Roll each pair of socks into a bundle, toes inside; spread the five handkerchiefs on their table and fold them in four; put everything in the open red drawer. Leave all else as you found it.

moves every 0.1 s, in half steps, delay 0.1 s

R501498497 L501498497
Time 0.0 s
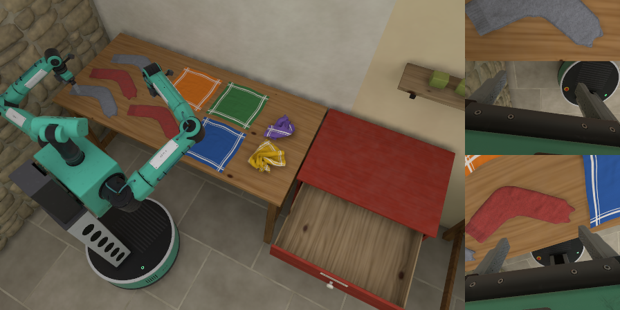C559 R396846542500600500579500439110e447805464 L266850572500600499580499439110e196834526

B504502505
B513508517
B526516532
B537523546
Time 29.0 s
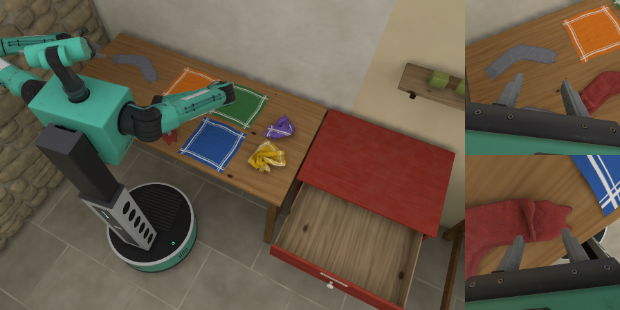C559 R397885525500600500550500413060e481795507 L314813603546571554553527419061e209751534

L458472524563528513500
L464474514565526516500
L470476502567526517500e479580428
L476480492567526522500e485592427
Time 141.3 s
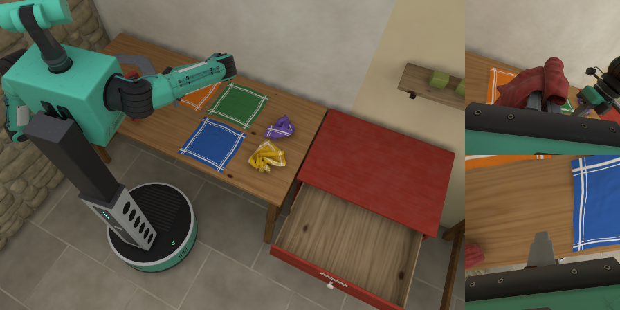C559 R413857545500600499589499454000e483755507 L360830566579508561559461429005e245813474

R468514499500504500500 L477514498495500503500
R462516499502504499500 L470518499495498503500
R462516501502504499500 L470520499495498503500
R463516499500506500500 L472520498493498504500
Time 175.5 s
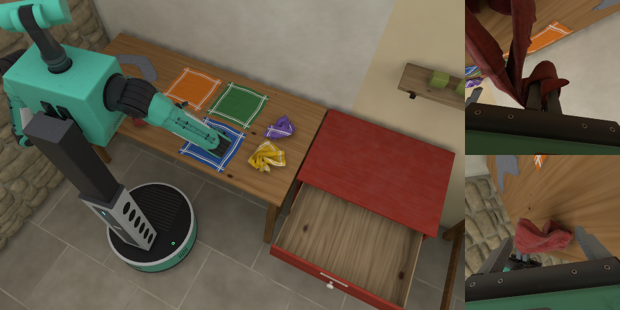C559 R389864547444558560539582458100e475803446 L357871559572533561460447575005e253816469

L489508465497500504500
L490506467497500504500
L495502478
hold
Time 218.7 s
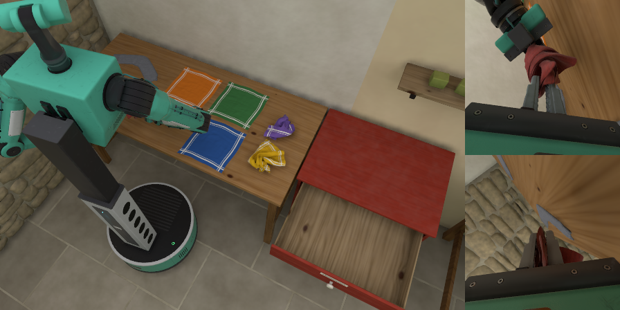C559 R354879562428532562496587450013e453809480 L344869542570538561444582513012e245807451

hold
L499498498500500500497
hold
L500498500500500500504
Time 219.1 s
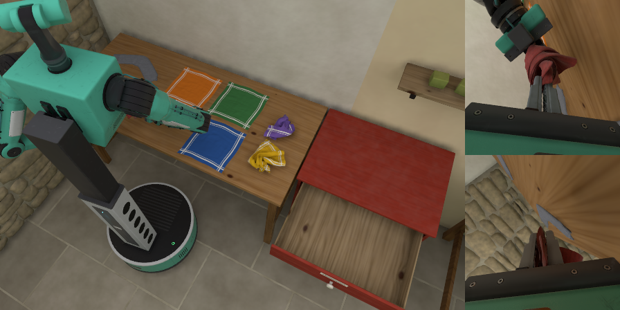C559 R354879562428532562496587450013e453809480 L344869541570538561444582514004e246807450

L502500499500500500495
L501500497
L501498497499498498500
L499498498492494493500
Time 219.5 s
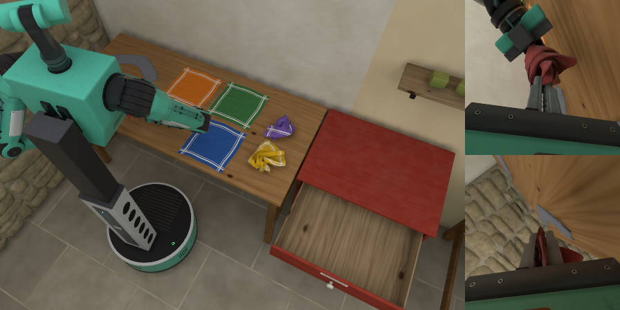C559 R354879562428532562496587450013e453809480 L344869542570538561444582513004e246807450

L499498498481490485500
L502500499477488481500
L503500501477488481500
L504500500478488480500
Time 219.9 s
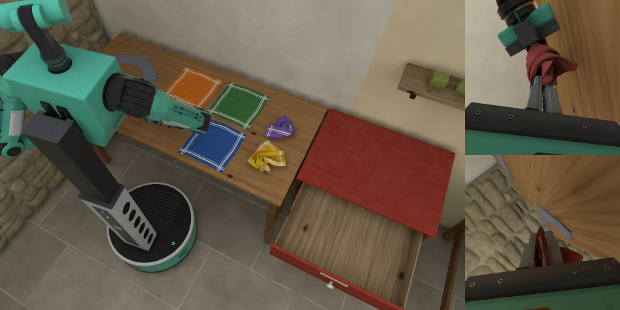C559 R354879562428532562496587450013e453809480 L344869542570538561454589498004e246807451

L504500500478488480500
L505502502477488481500
L506502504476488479500
L507502505476488479500
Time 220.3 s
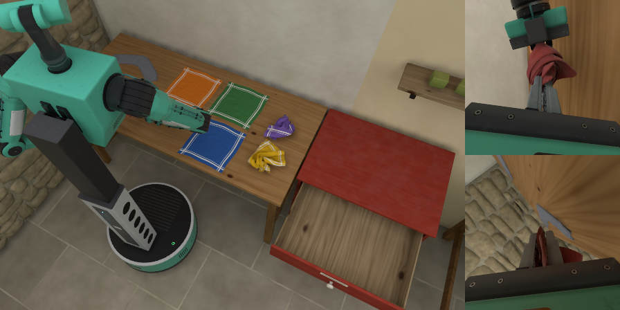C559 R354879562428532562496587450013e453809480 L345869543569538561469592478004e246808452

L507502505477488481500
L509504504477490481500
L509504504478490480500
L510504506478488480500
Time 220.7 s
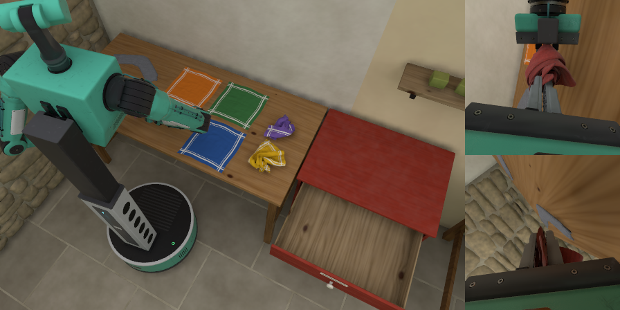C559 R354879562428532562496587450013e453809480 L347870544570538561486590460004e246809454

L511504508477488481500
L513504507477488481500
L511504508477488481500
L512506510477488481500
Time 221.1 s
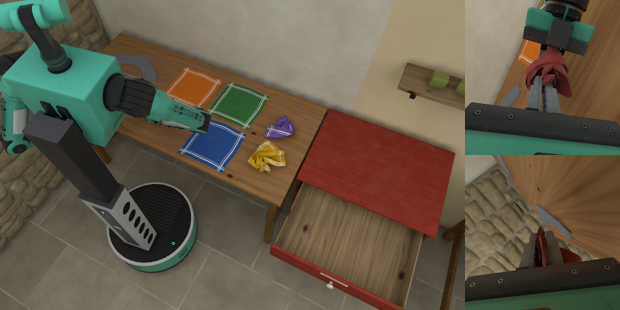C559 R354879562428532562496587450013e453809480 L349872546570538561504583444004e248810457

L514506511478488480500
L510502506486492487500
hold
hold
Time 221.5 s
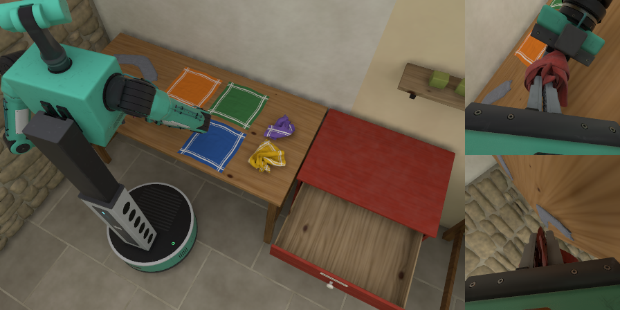C559 R354879562428532562496587450013e453809480 L351873548570538561517574435004e250812458

L502500499500500500500
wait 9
L502500499500500500510
hold
hold
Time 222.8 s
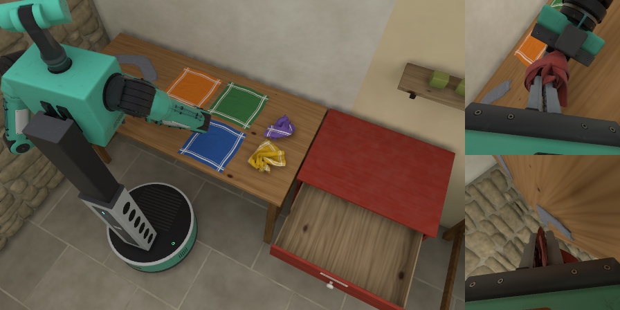C559 R354879562428532562496587450013e453809480 L351873548570538561517574435008e250812458

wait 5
L499498498
L498498496
L497498495
L495496494
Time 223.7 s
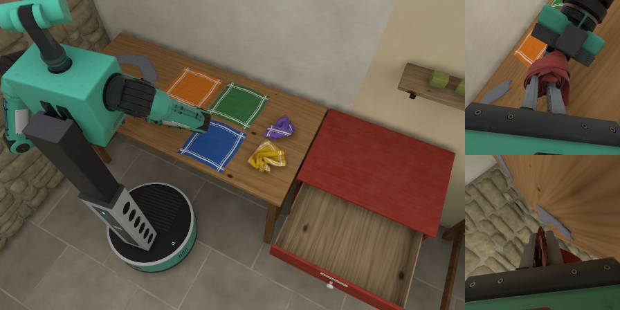C559 R354879562428532562496587450013e453809480 L351873548570538561518573434013e250812458

L491494491
L489492488
L486490485
L482488482
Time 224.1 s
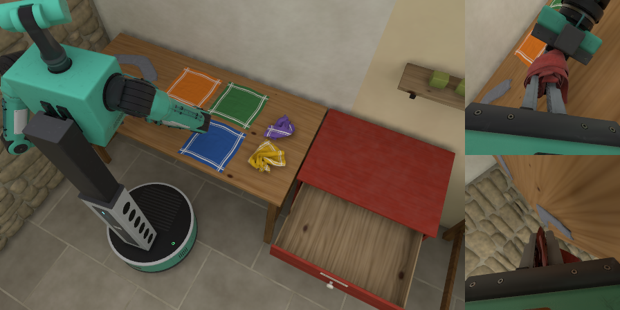C559 R354879562428532562496587450013e453809480 L349872546570538561517574434014e249811457

L481488480
L478486480
L475486477
L474484475
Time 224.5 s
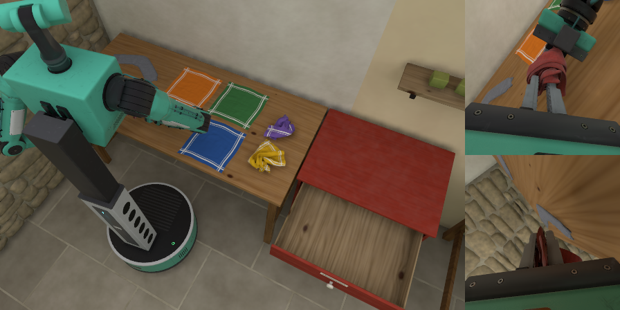C559 R354879562428532562496587450013e453809480 L345869542570538561517574434014e245807453

L474486475
L485490483
hold
hold
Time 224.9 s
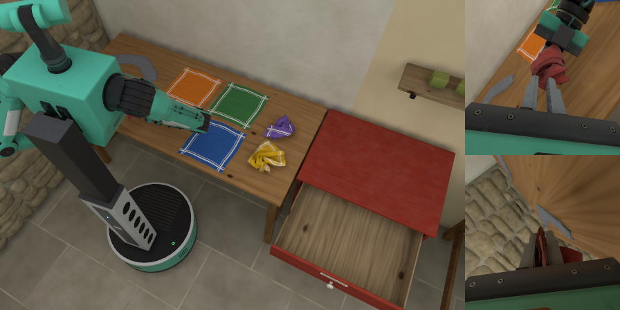C559 R354879562428532562496587450013e453809480 L340867538570538561517574435014e241803448

hold
hold
hold
hold
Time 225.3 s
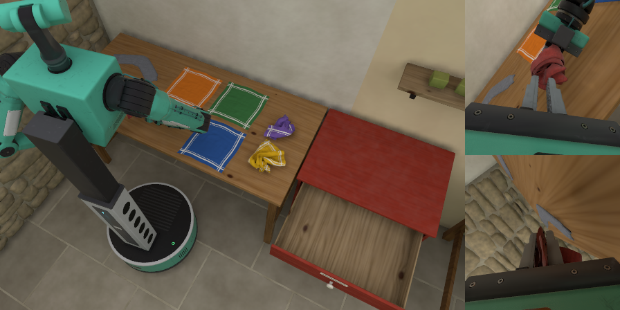C559 R354879562428532562496587450013e453809480 L340867538570538561517574435014e242803448

hold
hold
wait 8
L501498497503502501503
L501500497509512504500
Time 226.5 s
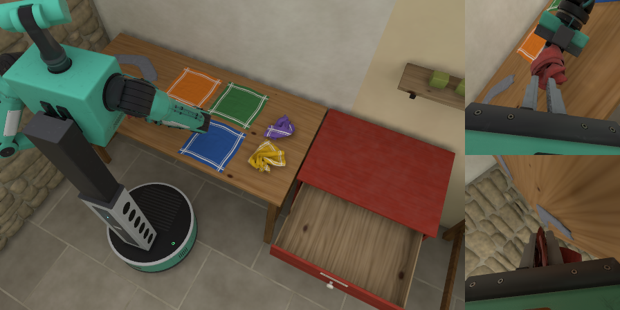C559 R354879562428532562496587450013e453809480 L340867538570538561517574435014e242803448

L501504497514520506500
L502506499517524507500
L505504497518526509500
L504504495518526509500
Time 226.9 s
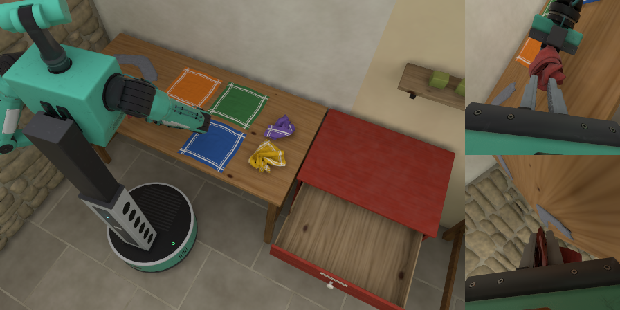C559 R354879562428532562496587450013e453809480 L340867538576535555506580440017e238803454

L502504495517526507504
L504506494517526507500
L503506496517526507500
L503504496517526507500
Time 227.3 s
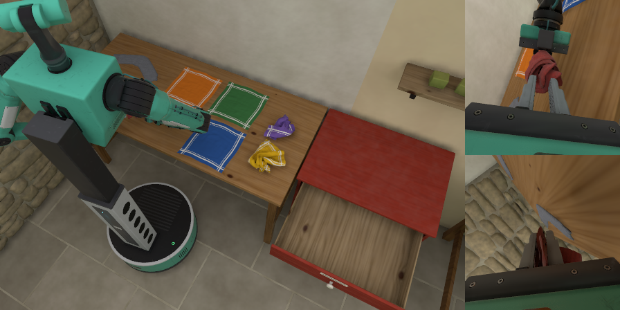C559 R354879562428532562496587450013e453809480 L340869538583534545492586450021e233802464

L502506495518524509503
L502506495520524508500
L502504495517524507500
L503502496509516504500
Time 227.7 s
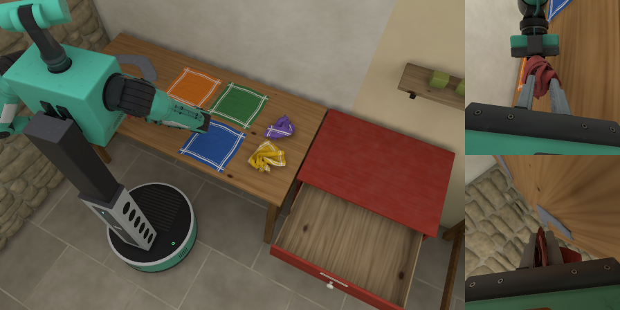C559 R354879562428532562496587450013e453809480 L341870537588533533479591465024e230802472

hold
hold
hold
hold
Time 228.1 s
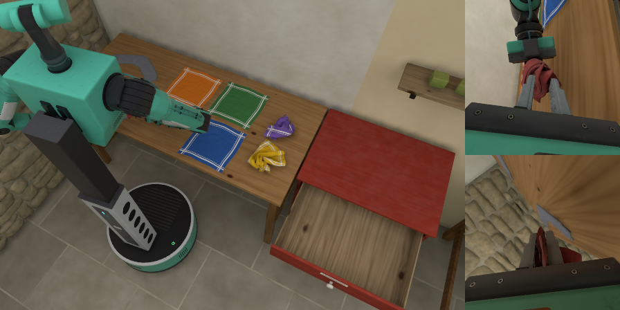C559 R354879562428532562496587450013e453809480 L341871537590534527474592472024e229801476

hold
L504498498
hold
L501498497502500499500
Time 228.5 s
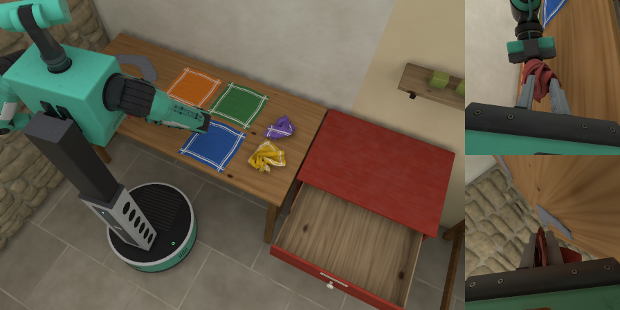C559 R354879562428532562496587450013e453809480 L341871537590534527474592472024e229801477

hold
hold
L498498501500500500508
L496498505
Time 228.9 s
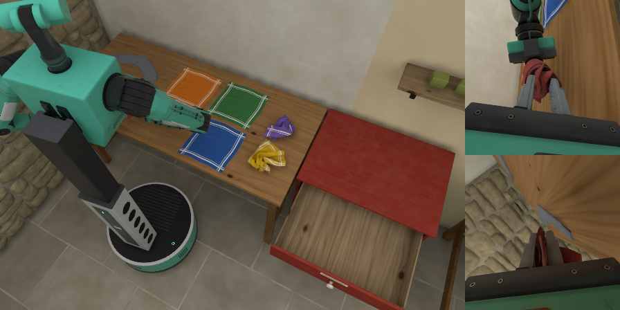C559 R354879562428532562496587450013e453809480 L341871537590533527474593473024e229802476

L501500506
L512504505
L522506504
L528508506
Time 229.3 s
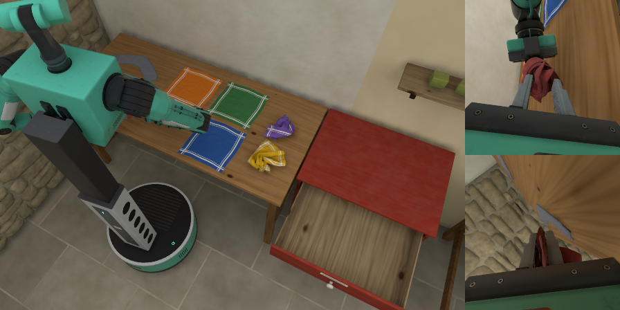C559 R354879562428532562496587450013e453809480 L342872539591533527474593473032e230802477

L530510505
L530508505
L522506504
L514504502
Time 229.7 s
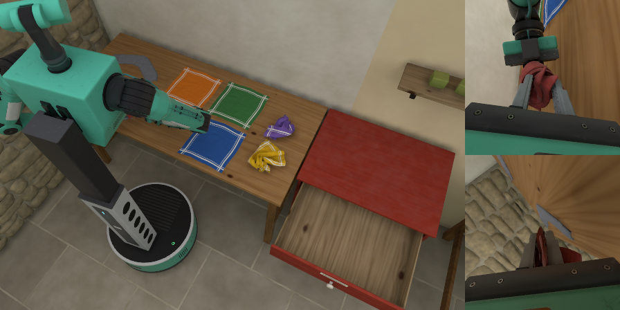C559 R354879562428532562496587450013e453809480 L348874540590533527474593473032e234806480

hold
hold
L501498497500500500490
hold
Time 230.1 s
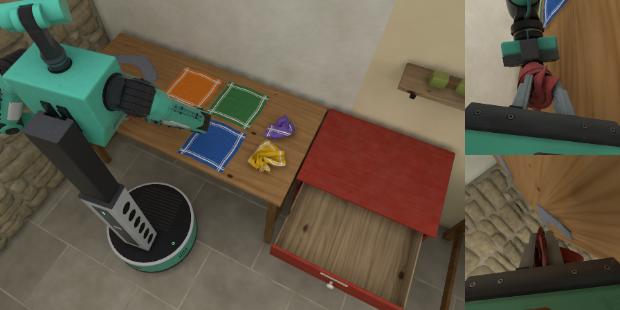C559 R354879562428532562496587450013e453809480 L350874541590533527474593473032e236807481

hold
hold
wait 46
L502500499500500500490
hold
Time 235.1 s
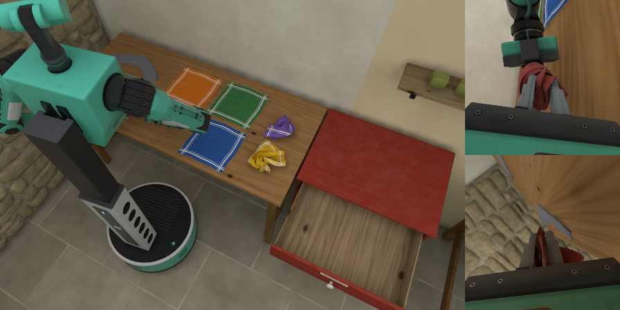C559 R354879562428532562496587450013e453809480 L350874541590533527474593473022e236807481

L501498497500500500497
L501498497
L501498497500500500503
L501498497500500500495
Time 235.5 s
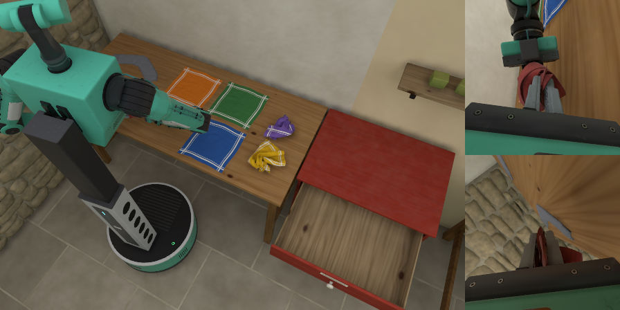C559 R354879562428532562496587450013e453809480 L350874541590533527474593472008e236807481

L501498497500500500495
hold
hold
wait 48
R501498497500500500514
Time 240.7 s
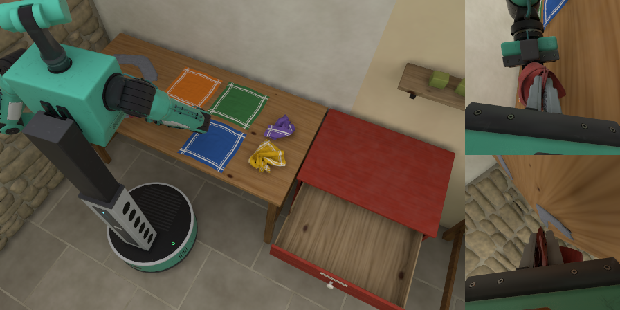C559 R354879562428532562496587450013e453809480 L350874541590533527474593472005e236807481

hold
hold
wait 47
R501498497500500500526
hold
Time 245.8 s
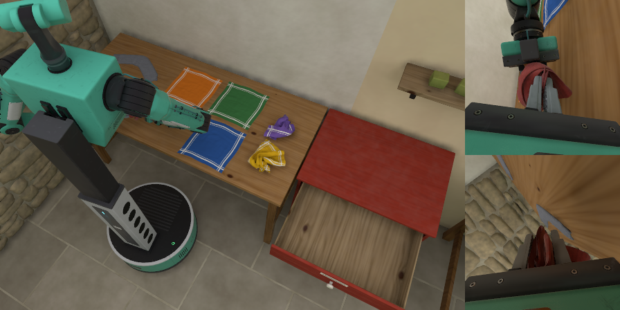C559 R354879562428532562496587450027e453809480 L350874541590533527474593472005e236807481

hold
hold
R499498498502500499527
hold
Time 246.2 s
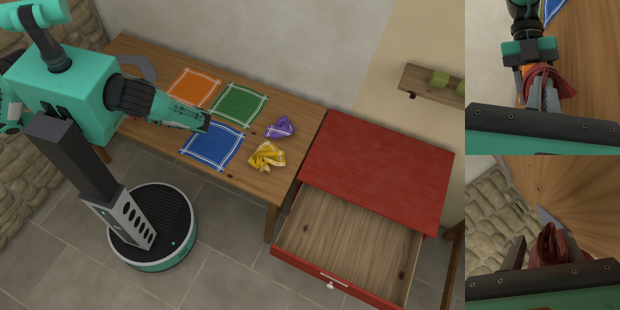C559 R354879562428532562496587450053e453809480 L350874541590533527474593472005e236807481

hold
R502498499 L502498499501500502495
R511502503501502502505
R527506509 L499500498
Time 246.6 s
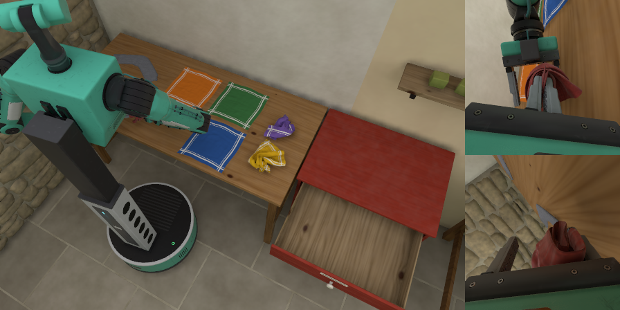C559 R354879562428532562497587451080e453809479 L350874541590533527474593472005e235807481

R545510513500500500505
R556512514 L501498497
R559506510
R555496501
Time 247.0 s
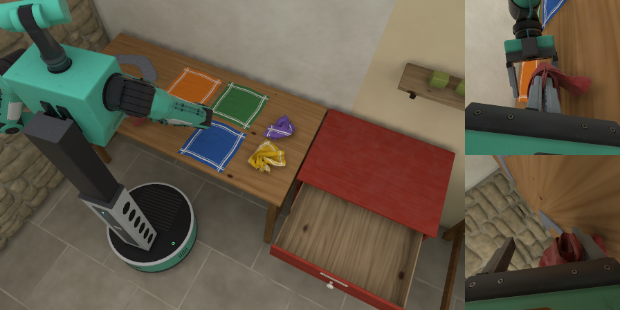C559 R361881565429532563496587451090e456805484 L350874541590534527474592472004e235806481

R548486493
R546478490
R545472491 L502496499503498496500
R544470489 L501494502504494495500
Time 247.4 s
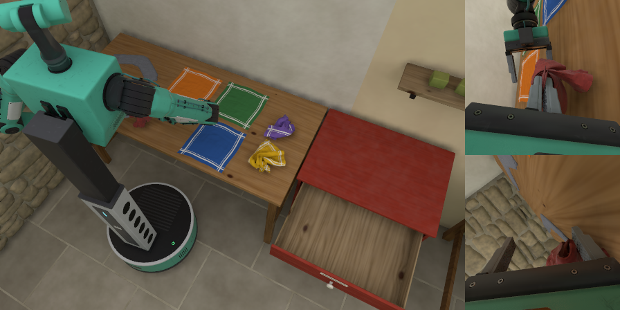C559 R373879565429532562496587451090e464800484 L350874541590534527474592472004e235806481

R540472486 L502490504506490495500
R536474486 L503484505508490494500
R529478487 L504478507508490494500
R525482487 L503474510508490494500
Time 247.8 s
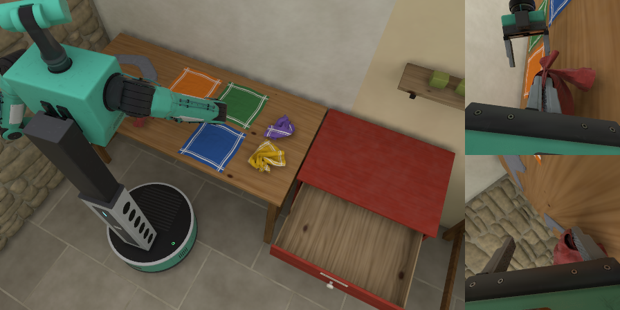C559 R382873563429532563496587451090e473795481 L350872542590529533479594475004e239809474

R522484486 L504470512508490494500
R520484487 L506466515509490495500
R520486487 L507460514509490495500
R520486487 L509456513508490494500
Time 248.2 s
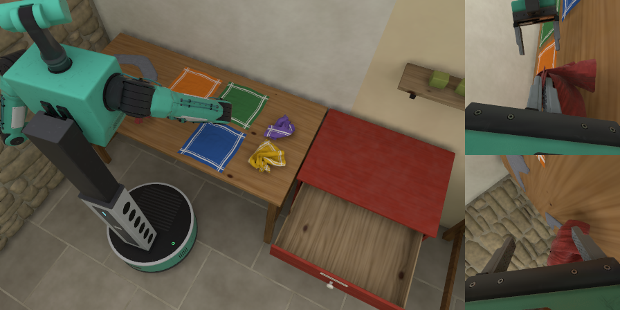C559 R387870560429532562496587451090e478791478 L351867544588524540484596479004e242810467

R520486487 L511452517507490492500
R518484486 L510450520508492494500
R519486488 L510446520508492494500
R517488489 L510442520508490494500
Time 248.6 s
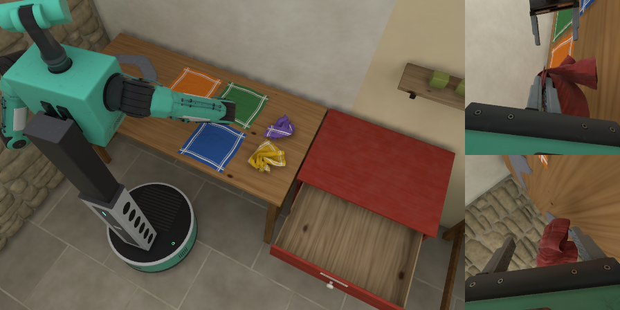C559 R392867558429532562496587451090e483788476 L354856549586517548489598484004e245810463

R517488489 L511440521508490494500
R515488490 L514438522508490494500
R513488491 L515434524508490494500
R512490492 L515432524508490494500
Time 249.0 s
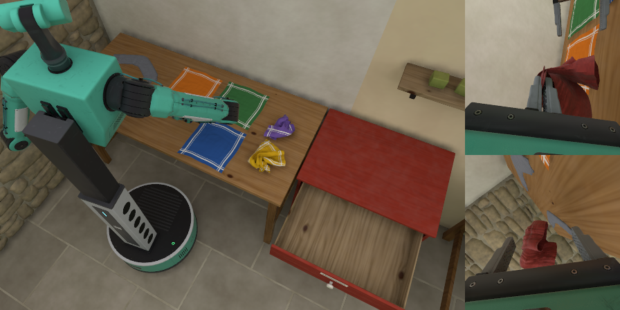C559 R396865556429532562496587451090e486785474 L357844554583511555494599489004e247811462

R510492493 L515430524508492494500
R508492494 L513428525508492494500
R506494495 L514428527508490494500
R503494496 L515426526508490494500
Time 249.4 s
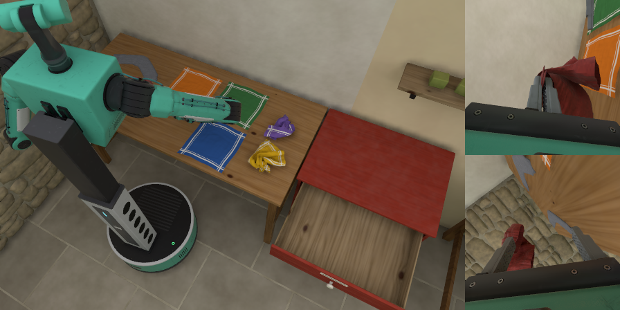C559 R399863554429532562496587451090e488783473 L360829560579504561499600494004e249813465

R501496497 L512440519506494495500
L504472507
hold
hold
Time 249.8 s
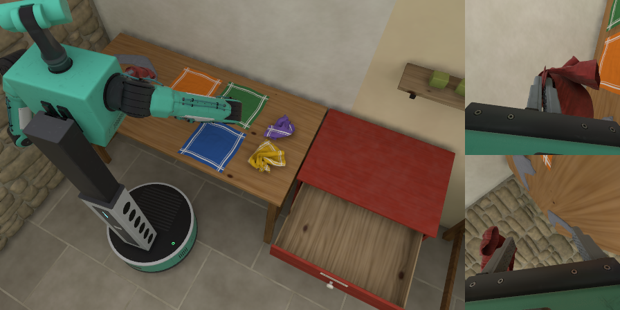C559 R399863554429532562496587451090e489783472 L363817565576500565502600498004e250814469

hold
hold
R499498498
L497498499
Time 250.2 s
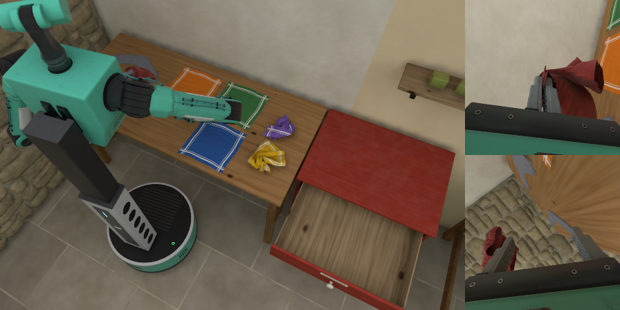C559 R399863554429532562496587451090e489783472 L363817565576499565502600498004e250814469

hold
hold
hold
L499500498
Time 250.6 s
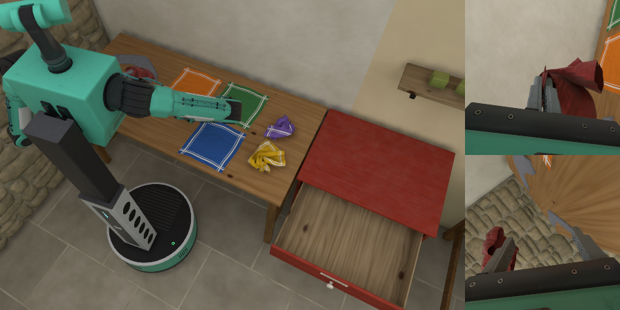C559 R399862554429532562496587451090e489783472 L363817565576499565502600498004e250814469

hold
hold
hold
hold
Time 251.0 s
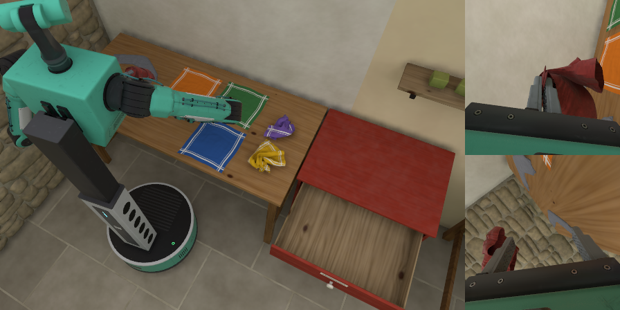C559 R399862554429532562496587451090e489783472 L363818565576499565502600498004e250814469

hold
hold
hold
hold
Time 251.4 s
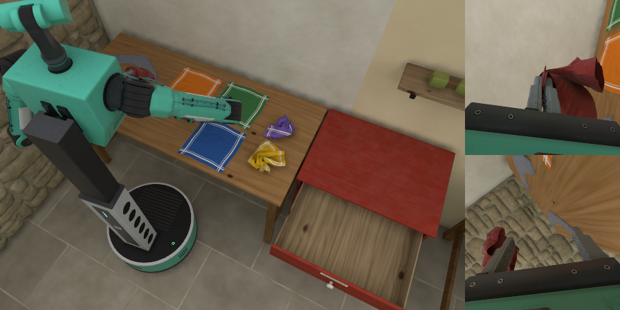C559 R399862554429532562496587451090e489783472 L363818565576499565502600498004e250814469

hold
hold
hold
hold
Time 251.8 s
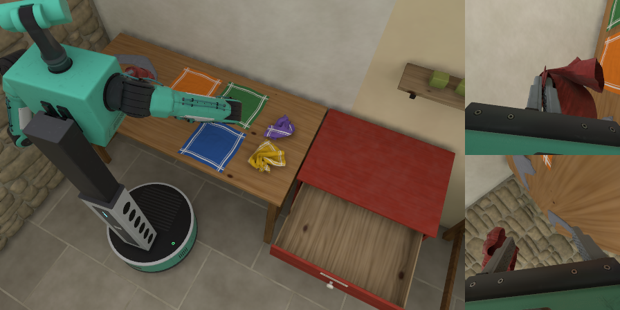C559 R399863554429532562496587451090e489783472 L363818565576499565502600498004e250814469

hold
hold
hold
hold
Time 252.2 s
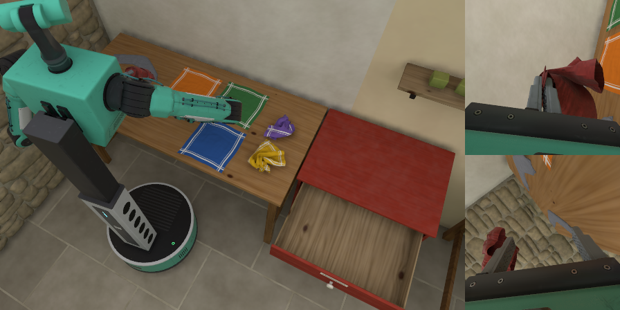C559 R399862554429532562496587451090e489783472 L363818565576499565502600498004e250814469

hold
hold
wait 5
L499498498502498499500
L499498498506498504500
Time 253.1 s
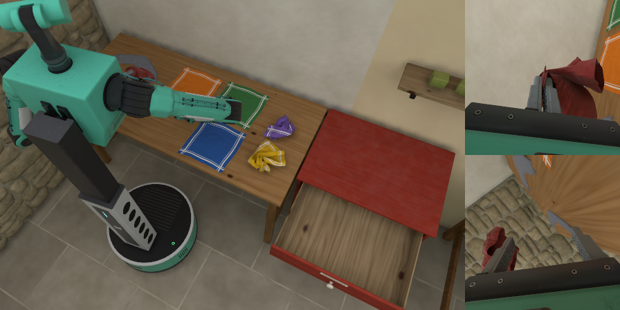C559 R399863554429532562496587451090e489783472 L363818565576499565502600498004e250814469

L498498496535498529500
L499498498567498556500
L497498499582498568500
L497498499583498570500
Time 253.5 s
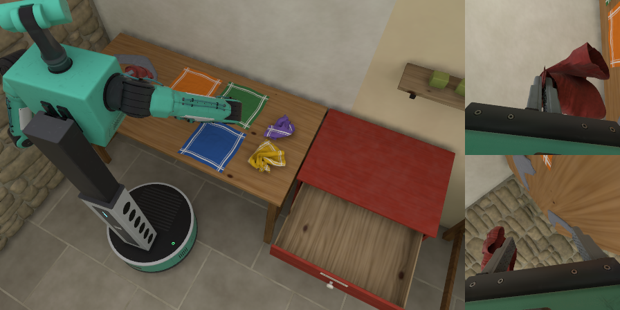C559 R399862554429532562496587451090e489783472 L363818565576499565474592531004e251814468

L499500498583496570500
L499500498583496570500
L498498496579496567500e521506480
L499496498577498566500e550512452
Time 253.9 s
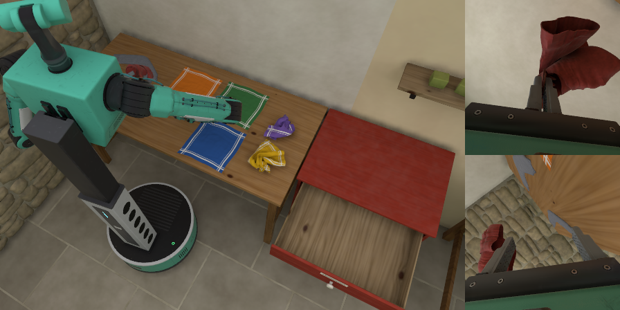C559 R399863554429532562496587451090e489783472 L363818565576499565441542569004e251815467

L499500498578496568500e568514436
L498500496582496568500e564510445
L498500496583498570500e532504475
L497498499583498570500e486500516
